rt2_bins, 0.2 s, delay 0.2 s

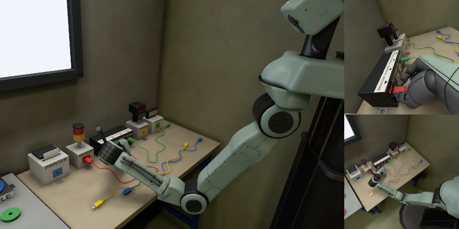R 687 -165 50, 69 -41 -60, -55 -83 -8, 2, tips 15 43 148, 24 75 151, 8 54 76, -14 52 67. Base. Camera 283 722 666, 14 -91 -40, -98 -19 10

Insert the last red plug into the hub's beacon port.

0 128 128 128 128 128 128 241 129 126 128 129 131 128 128 128 128 128 128 128 128 128 128
